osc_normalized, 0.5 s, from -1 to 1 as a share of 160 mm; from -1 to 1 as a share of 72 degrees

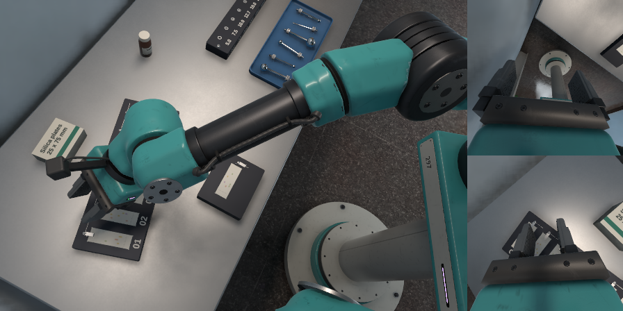R 895 70 78, 54 47 -70, 65 -76 0, 40. L 646 290 223, 0 0 -100, 0 -100 0, 94. Camera 733 197 678, -12 -39 -91, -98 -10 17

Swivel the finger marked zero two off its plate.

[0.010, -0.028, -0.124, -0.001, 0.002, -0.001, 0.15, 0.000, 0.000, 0.000, 0.000, 0.000, 0.000, -1.00]
